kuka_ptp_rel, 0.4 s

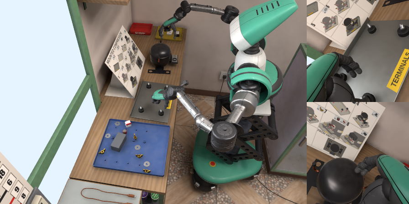R joints 106 72 -79 104 85 -72 34, 553 -293 1010, -6 15 -99, 100 4 -6, 72, tips 15 2 124, 24 88 125, 6 92 125, -10 40 66, -21 39 60. L joints 90 77 -86 127 68 -50 28, 479 197 874, 2 -3 -100, -87 49 -4, 49, tips 15 -15 124, 23 -79 126, 6 -79 125, -10 -40 66, -21 -39 60. Torso joints 191. Base. Camera 288 1082 1848, 18 -66 -73, -97 -26 0

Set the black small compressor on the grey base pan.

R: PTP_REL {A1 -2.95, A2 -1.77, A3 -0.15, A4 -5.50, A5 4.75, A6 3.80, A7 -4.11}
R: GRIP(52.8)
R: SET_thumb({thumb_x 0.0, thumb_y 3.7, thumb_z 0.1})
R: SET_index({index_x 0.0, index_y -2.7, index_z -0.1})
R: SET_middle({middle_x 0.5, middle_y -5.2, middle_z 0.0})
L: PTP_REL {A1 6.08, A2 -15.96, A3 1.46, A4 -4.64, A5 -2.15, A6 -11.85, A7 20.56}
L: GRIP(50.3)
